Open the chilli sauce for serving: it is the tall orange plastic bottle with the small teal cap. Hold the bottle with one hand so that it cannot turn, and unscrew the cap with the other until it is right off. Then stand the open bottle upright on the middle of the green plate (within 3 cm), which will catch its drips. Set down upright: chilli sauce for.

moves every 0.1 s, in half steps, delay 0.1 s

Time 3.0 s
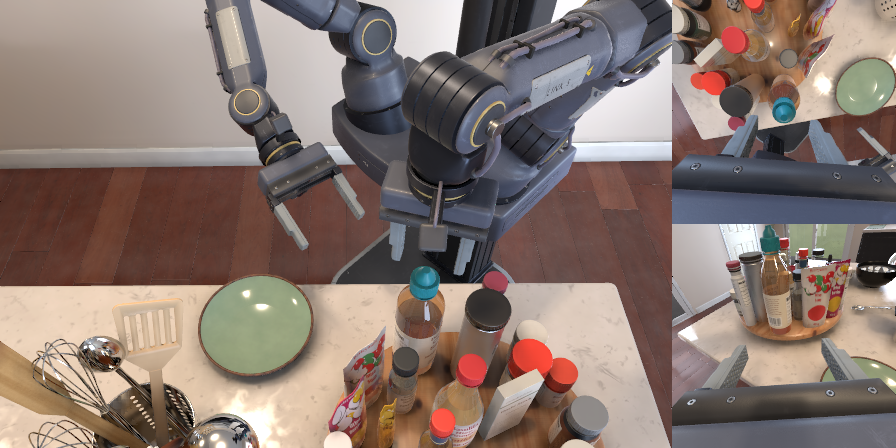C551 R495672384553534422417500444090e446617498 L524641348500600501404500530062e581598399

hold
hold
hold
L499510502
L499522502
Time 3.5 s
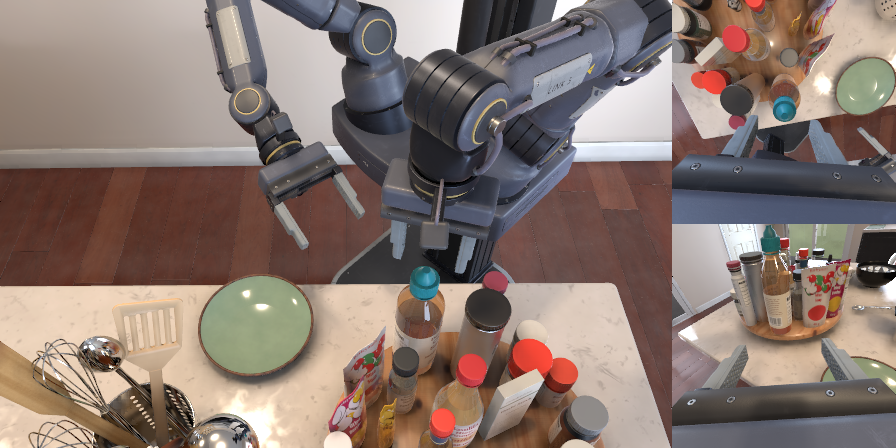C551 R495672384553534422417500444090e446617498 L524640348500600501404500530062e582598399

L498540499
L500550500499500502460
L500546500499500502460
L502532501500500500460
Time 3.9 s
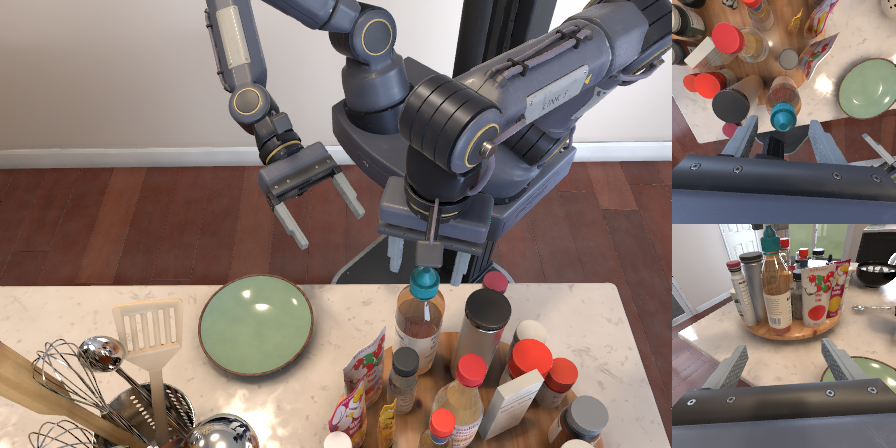C551 R495672384553534422417500444090e446617498 L523648348500600500405500530062e582598399

L500514503
hold
L500498503500500500460
L500498503500500500464
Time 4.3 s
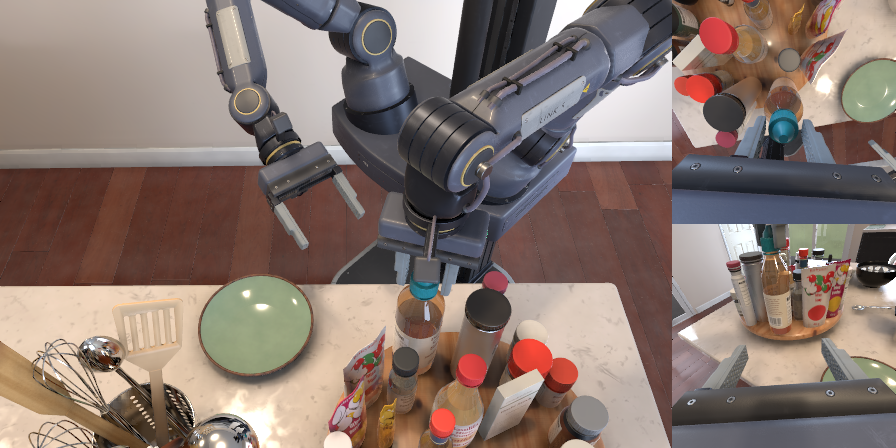C551 R495672384553534422417500444090e446617498 L524653348500600501405500530036e583598399

hold
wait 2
L502494501
R502498501 L502488504
R505498497 L498478512
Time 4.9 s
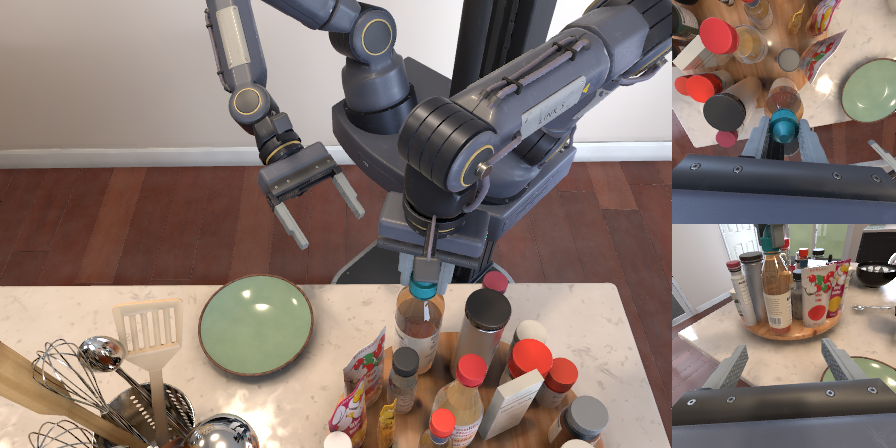C551 R495672384553534422417500444090e446617498 L524652347500600501404500530033e583598399

R509498489 L490472522
R519498477 L476472540499502502500
R527498463 L463480555500506500500
R533498452 L447488565500512500500
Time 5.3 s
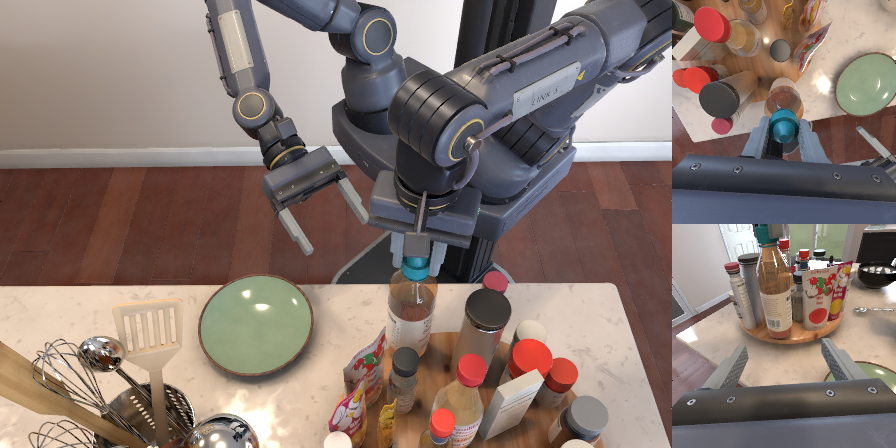C551 R498672380553534422417500444090e447618495 L520648353500600500405500531033e583597400

R536498446 L437496568500516500500
R536498449 L439498566500518500500
R531498458500500500464 L451498558500518500500
R524498470 L465498544500514500500
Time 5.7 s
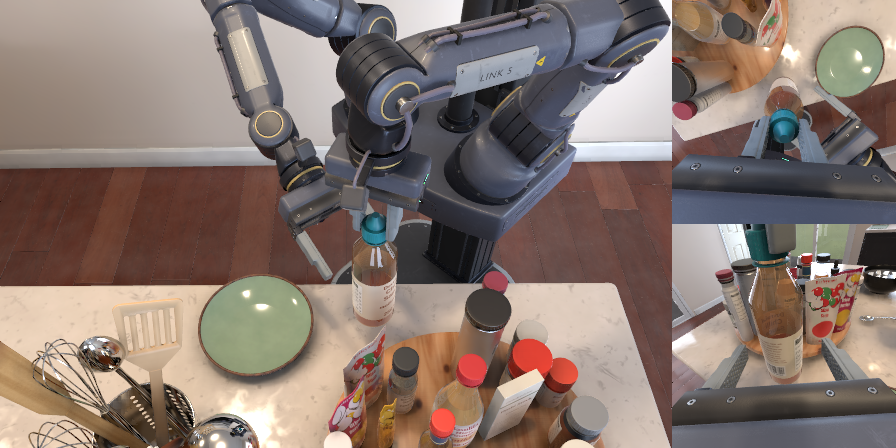C551 R505672369553535423417500444090e449620484 L508647366500600500409500541033e579597401

R514498483 L480496528499510502500
R505500494 L493496515
hold
L500498503
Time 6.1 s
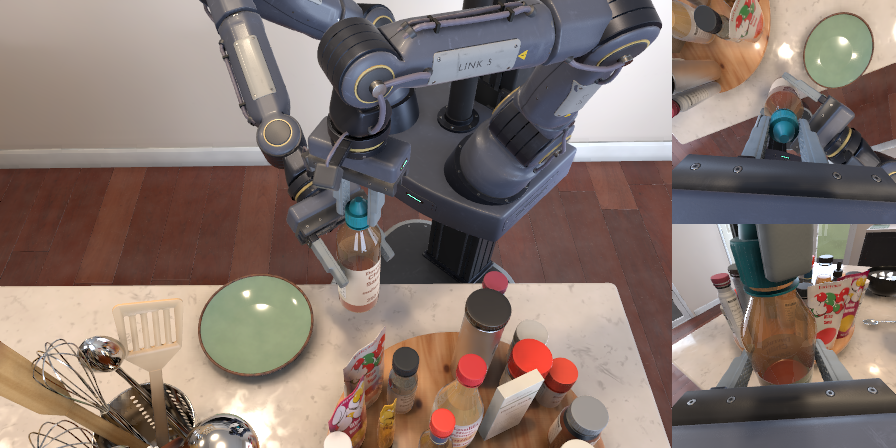C551 R508672366553535423417500444061e451620479 L504647371500600500412500547033e576597401

hold
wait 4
R500496503 L502498501
hold
L502500501
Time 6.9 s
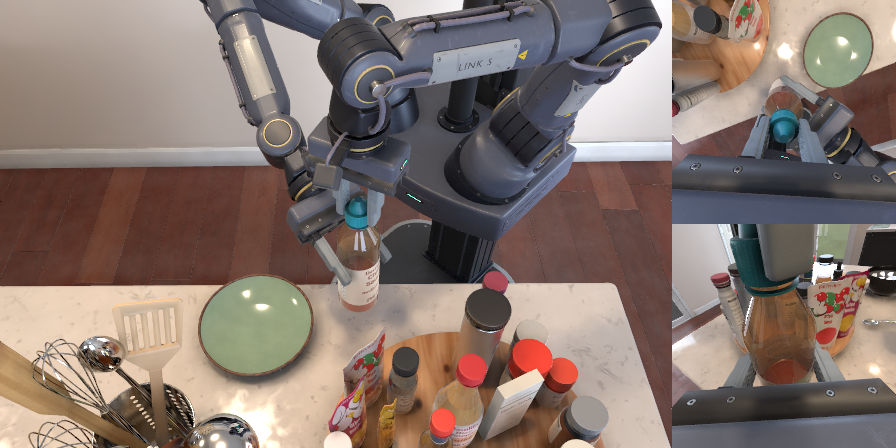C551 R508672366553535423417500444058e451620479 L504647371500600500412500547033e576597401

R500496503
hold
L502500501500498500500
L502500501500488500500
L502500501500472500500
L500498503500444500500
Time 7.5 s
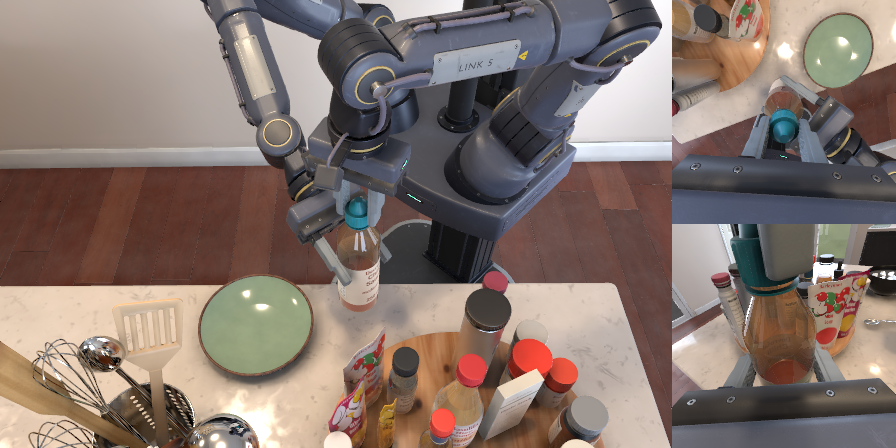C551 R508672366554535423418501443058e452620478 L504647371500600500411499545033e576597401

L500498503498416499500
L500498503498394499500
L500500503500380500500
L502500501500376500500
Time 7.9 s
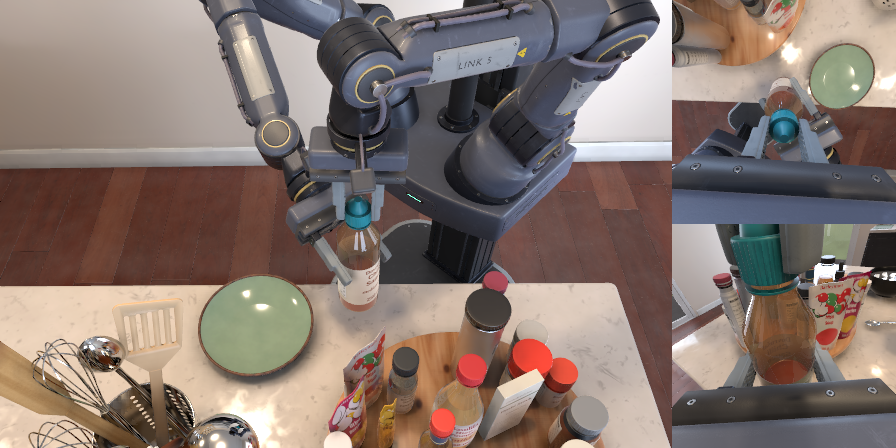C551 R508672366554534423418501443058e451621479 L504647371500600500400500496033e576596402

L503500503501380498500
L502500501501378498500
L500498503500378500500
L502498504500380500500
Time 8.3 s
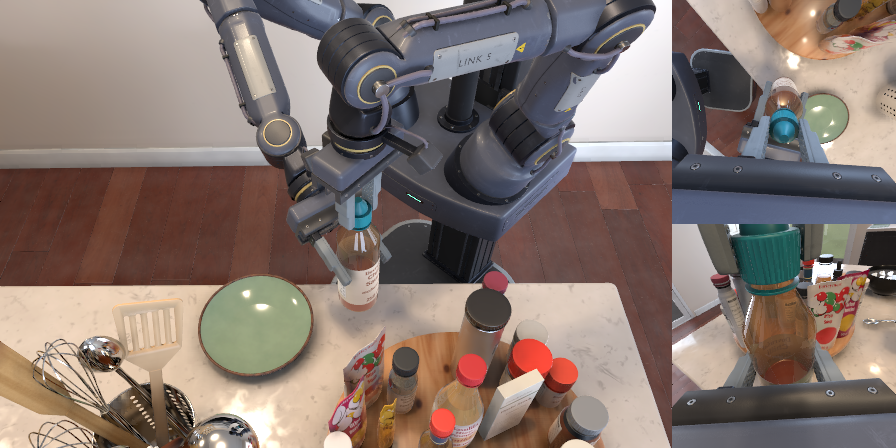C551 R508672366553535423417501444058e451620479 L504647371500600500440500420033e575595405

L502500504500378500500
L500500503501380498500
L500500503501378498500
L500500503500378500500
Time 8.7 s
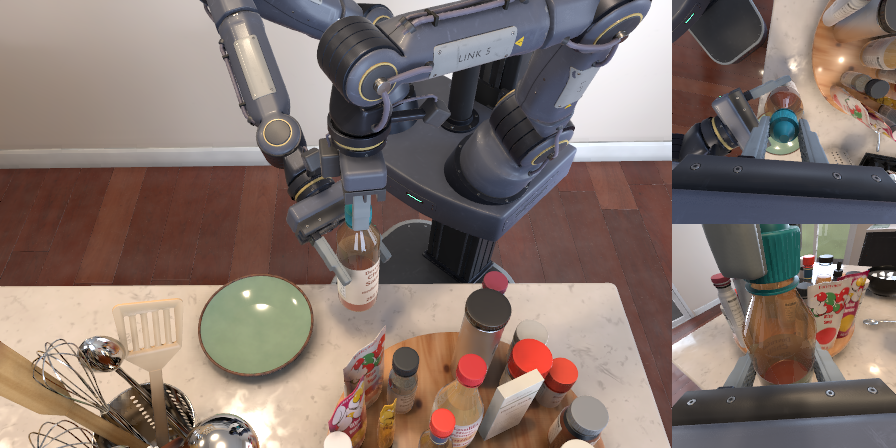C551 R508672366553535423417500444058e451620479 L504647371499600500511500401033e574594407

L502500504500378500500
L502500501500380500500
L502500501500376500500
L500500503500378500500
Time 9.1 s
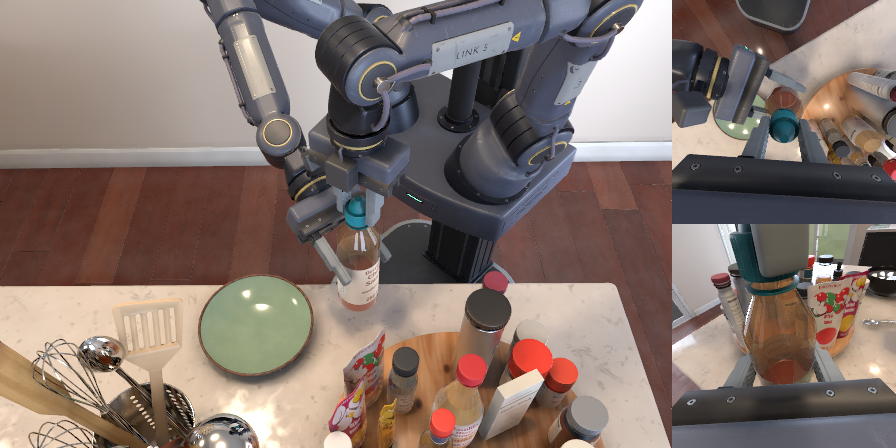C551 R508672366553535423417501444058e451620479 L504646371500600500588500453033e573593409

L500500503500378500500
L500500503500376500500
L502500501500376500500
L502498501500378500500
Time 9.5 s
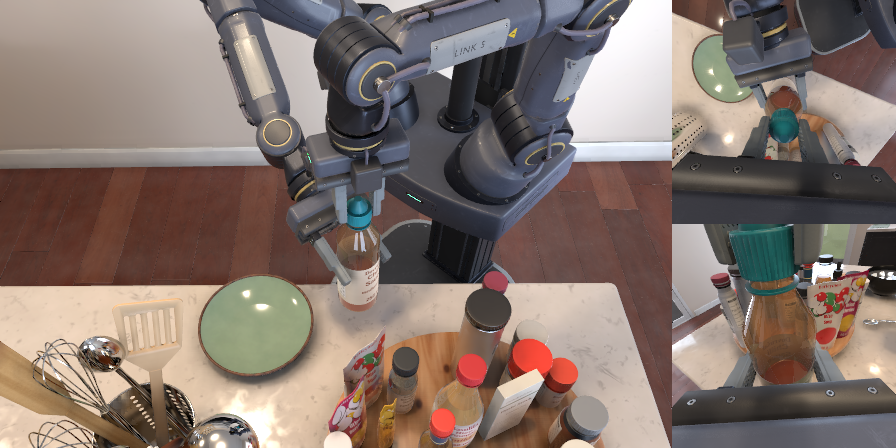C551 R507672366553535423417501444058e451620479 L504646371500600500593500537033e571593411

L500498503500384500500
L500496503500390500500
L500496503500404500500
L502496501500434500500
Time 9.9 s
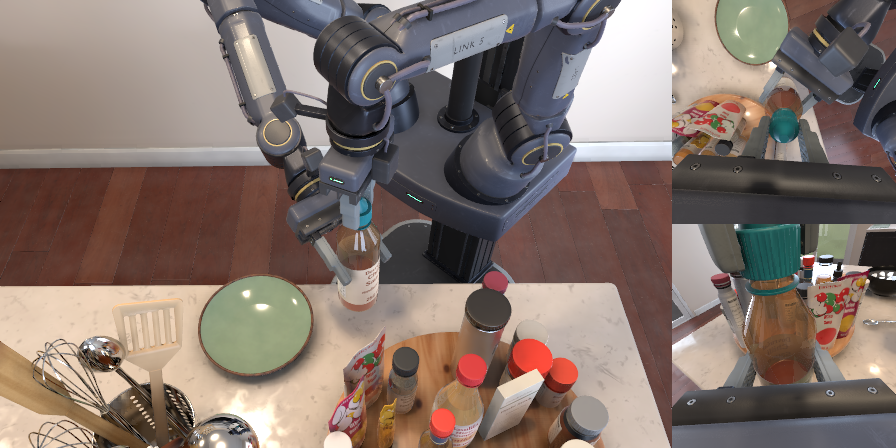C551 R508672366553535423417500444058e451620479 L504646371500600501534499594033e569592414

L502496501499458502500
L503496503499478502500
hold
L500498503
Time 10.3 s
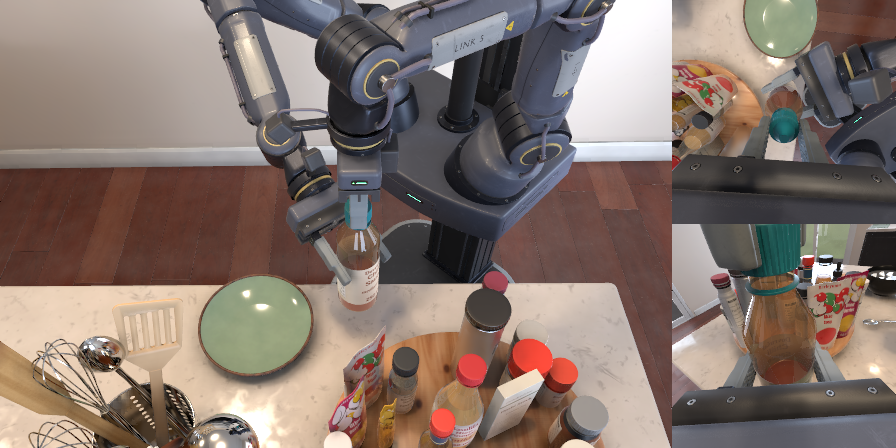C551 R508672366553535423417500444058e451620479 L504646371500600500499500600033e569592415

hold
L500498503
L502492504
L502484504
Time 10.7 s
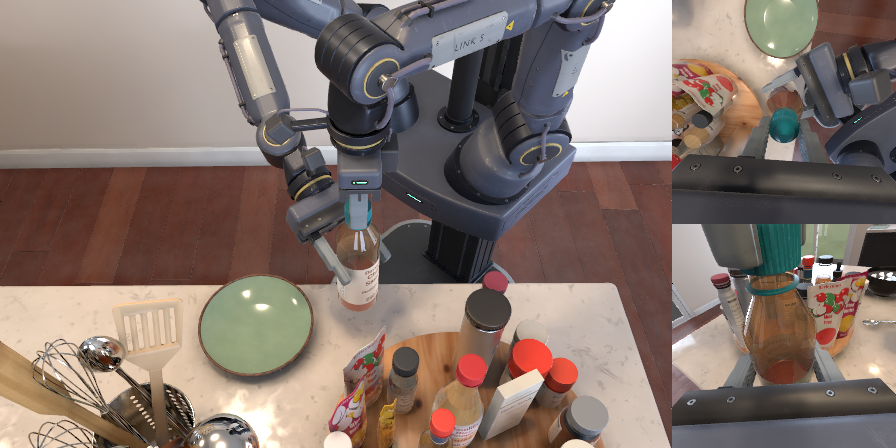C551 R507672366553535423417500444058e451620479 L504646371500600500499500600033e569592415

L500476503
R497498503 L502472501
R489498501 L506474502498506499500
R480498499 L510480503498514499500
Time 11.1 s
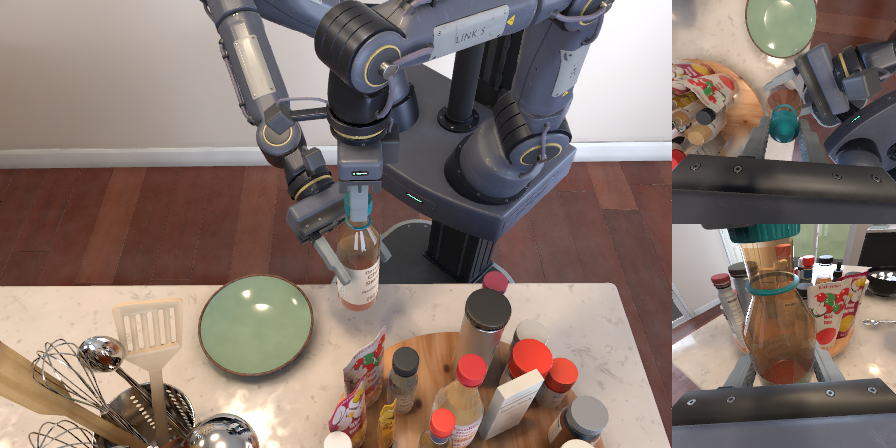C551 R507672366553535423417500444058e451620479 L504641371500600500499500600033e569592415

R468496498498502499500 L519488502500524500500
R460496496498504499500 L526496500500536500500
R450500495500506500500 L533500501500546500500
R445502494499506502500e501494506 L537500502500552500500
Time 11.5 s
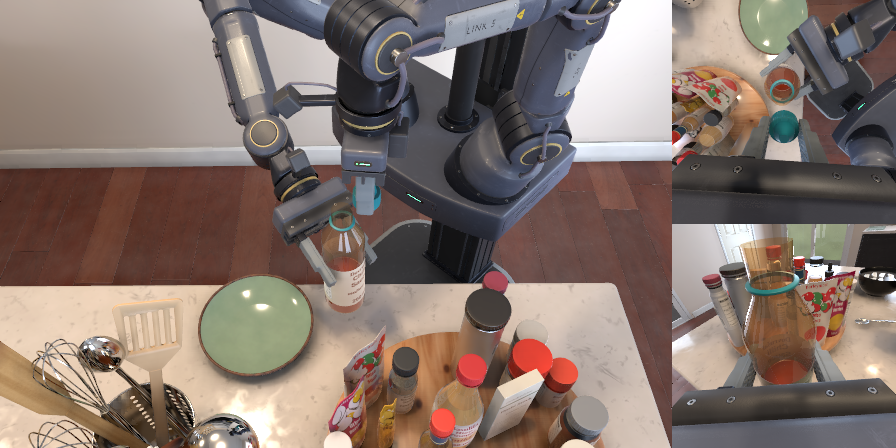C551 R501672365552534422417501445058e450621480 L507639371500600500516500599033e572591415

R441504493499506502500e499498504 L540498501500556500500
R444506493500504500500e496504502 L540498501500556500500
R443510495500504500500 L539502503500556500500
R443510495500506500500 L539508503500556500500
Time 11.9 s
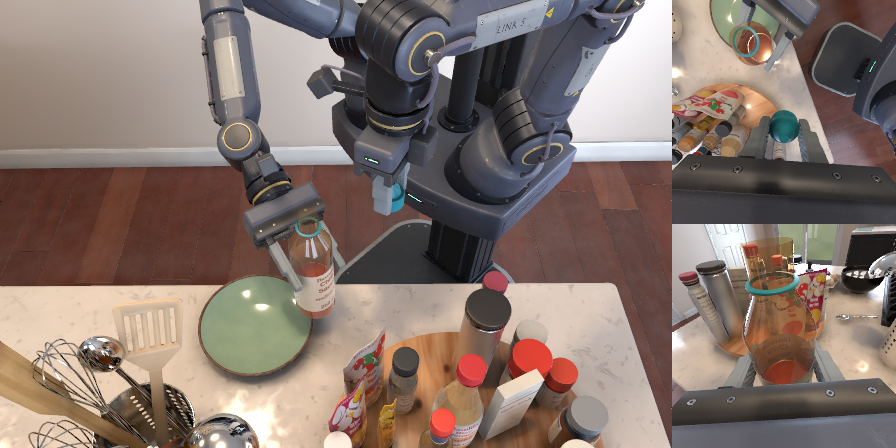C551 R489673363549534420415500448058e450620481 L515639371500600500552500585033e579591415

R443510495500506500500 L536526503501556498500
R443510495500506500500 L532548502500556500500
R444512496 L522576502500556500500
R448510497500504500500 L513598503498554499500
